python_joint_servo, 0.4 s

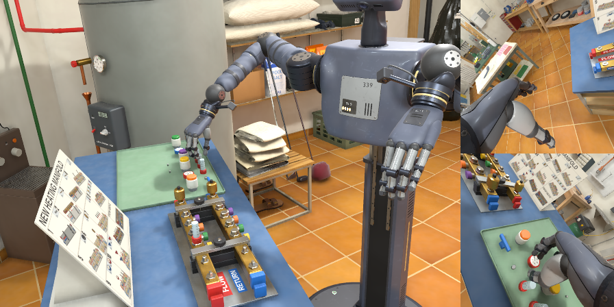R joints 73 124 -100 123 87 -25 -3, 301 -514 99, 5 0 -100, 100 1 5, 28, tips 14 26 125, 23 68 126, 6 69 125, -10 40 67, -21 39 60. L joints 81 68 -55 119 72 -91 46, 500 300 307, 0 0 -100, -100 0 0, 96, tips 15 12 123, 21 -106 124, 4 -106 125, -13 -107 122, -28 -104 102. Torso joints 735. Base. Camera 1231 609 682, -64 -67 -38, -70 71 -8
right.servo_j([1.274, 2.166, -1.738, 2.154, 1.515, -0.442, -0.045])
right.gripper.move(0.028)
right.move_thumb(0.014, 0.026, 0.125)
right.move_index(0.023, 0.068, 0.126)
right.move_middle(0.006, 0.069, 0.125)
right.move_ring(-0.010, 0.040, 0.067)
right.move_little(-0.021, 0.039, 0.060)
left.servo_j([1.418, 1.181, -0.954, 2.074, 1.261, -1.582, 0.801])
left.gripper.move(0.096)
left.move_thumb(0.015, 0.012, 0.123)
left.move_index(0.021, -0.106, 0.124)
left.move_middle(0.004, -0.106, 0.125)
left.move_ring(-0.013, -0.107, 0.122)
left.move_little(-0.028, -0.104, 0.102)
torso.move(0.735)
base.move(0.000, 0.000, 0.000)

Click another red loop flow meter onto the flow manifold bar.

right.servo_j([1.337, 2.216, -1.840, 2.061, 1.738, -0.432, -0.368])
right.move_thumb(0.015, 0.026, 0.125)
right.move_index(0.024, 0.069, 0.126)
right.move_ring(-0.010, 0.041, 0.067)
left.servo_j([1.416, 1.183, -0.955, 2.074, 1.260, -1.580, 0.800])
torso.move(0.736)
